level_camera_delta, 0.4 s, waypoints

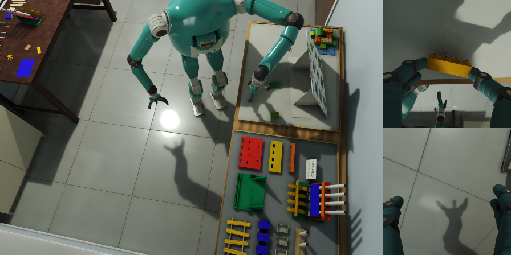R -467 1965 1084, -1 100 0, 96 1 28, 126, tips 0 -75 146, 12 74 147, -12 74 147. L 198 1464 845, -11 99 6, -30 3 -95, 63, tips 0 39 146, 12 -35 149, -12 -47 147. Base. Camera 2304, -9 91 41, 99 10 0

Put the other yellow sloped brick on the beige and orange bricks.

R500500500i500500500m500500500 L497500501484500469485t500485498i500520496m500501500
